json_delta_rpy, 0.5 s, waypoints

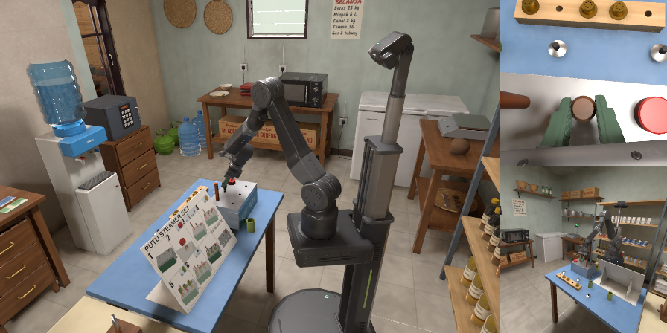R 450 -382 168, 48 -13 -87, -25 -97 0, 24. Base. Camera 368 1012 998, -3 -88 -47, -100 6 -4

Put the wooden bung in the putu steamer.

{"arm": {"position": {"x": 0.4, "y": -1.0, "z": -22.8}, "rotation": {"roll": 0.0, "pitch": -0.1, "yaw": 0.0}, "grip": 0.00}}
